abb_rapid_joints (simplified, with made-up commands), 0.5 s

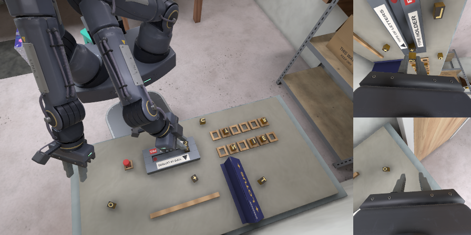R joints -46 41 -59 120 -34 13 75, 464 -297 119, 36 -36 -86, -70 -71 0, 36. L joints -65 72 -55 87 6 47 84, 521 46 102, 27 43 -86, -84 54 0, 20. Torso joints 516. Base. Camera 726 -86 723, -43 23 -88, 47 88 0
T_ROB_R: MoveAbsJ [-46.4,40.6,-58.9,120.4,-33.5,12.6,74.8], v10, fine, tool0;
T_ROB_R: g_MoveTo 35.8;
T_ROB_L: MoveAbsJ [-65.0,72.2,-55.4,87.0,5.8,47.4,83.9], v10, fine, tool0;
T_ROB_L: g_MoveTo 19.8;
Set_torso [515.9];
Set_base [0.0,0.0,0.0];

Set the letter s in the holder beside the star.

T_ROB_L: MoveAbsJ [-61.5,78.5,-57.6,74.3,11.1,63.5,98.6], v150, fine, tool0;
T_ROB_L: g_MoveTo 0.0;
Set_base [-0.1,0.1,0.0];
